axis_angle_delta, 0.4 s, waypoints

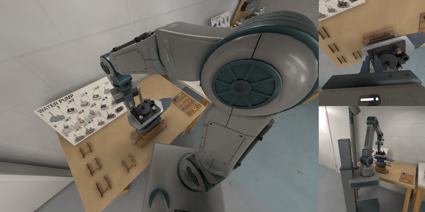R 269 342 311, -8 -6 -100, 63 -77 0, 12. Base. Head 9 55. Camera -5 162 739, 57 9 -82, 15 -99 0

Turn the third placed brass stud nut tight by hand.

position: -0.1 -0.1 0.0; rotation: -0.05 0.02 1.00 11.6; gripper: 2.7
